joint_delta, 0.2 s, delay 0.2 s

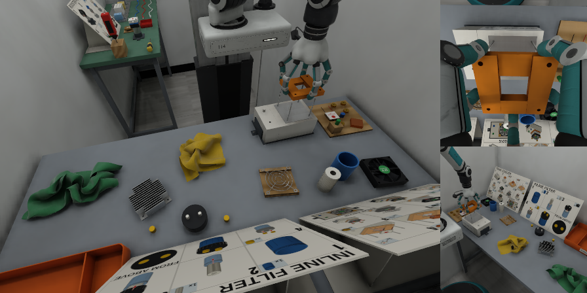R joints -28 8 135 -1 37 -10, 381 166 185, 1 -1 -100, 78 62 0, 110, tips 0 -64 147, 59 -20 147, 36 49 147, -38 51 147, -57 -18 147. Torso joints 774. Base. Camera 908 -185 578, -64 8 -76, 20 98 -6

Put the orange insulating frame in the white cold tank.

R506524509499467496485t499506500i488509499m488487499r512486498l517508498 B500500500
